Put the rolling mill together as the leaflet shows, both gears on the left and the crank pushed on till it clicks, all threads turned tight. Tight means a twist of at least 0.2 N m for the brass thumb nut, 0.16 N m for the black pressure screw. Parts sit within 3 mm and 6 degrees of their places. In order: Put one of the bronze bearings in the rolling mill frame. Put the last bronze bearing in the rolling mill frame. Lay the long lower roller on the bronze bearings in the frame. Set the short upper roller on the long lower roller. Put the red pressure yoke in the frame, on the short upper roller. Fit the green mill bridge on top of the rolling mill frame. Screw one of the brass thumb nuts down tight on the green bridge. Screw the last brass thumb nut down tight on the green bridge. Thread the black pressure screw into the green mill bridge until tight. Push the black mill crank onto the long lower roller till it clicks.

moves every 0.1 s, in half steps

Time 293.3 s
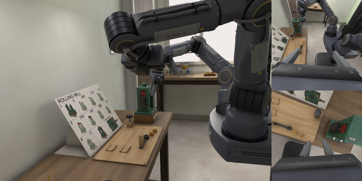C512 R523572549479597507485490598038e599502593 L518523417538547579590498457110e572483382

R504570426499472481500
R505576429498470480500
R505578436498472480500e423560485
R506584443496472479500e427568485
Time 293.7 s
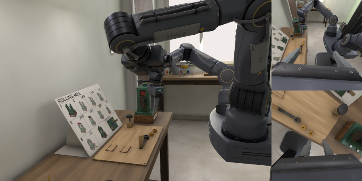C512 R523590534493600503463495593038e582513589 L518524417538547579591498458110e572483382

R506582455496474484500e441564486
R505564473497482489500
R503542488499490495500
R502520497
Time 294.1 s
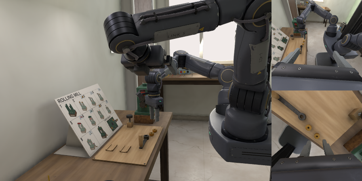C512 R524602529501600501452500588038e572523587 L518523417539547580590498457110e572483382

hold
R502500501
hold
R502502501
R501518503499500502500
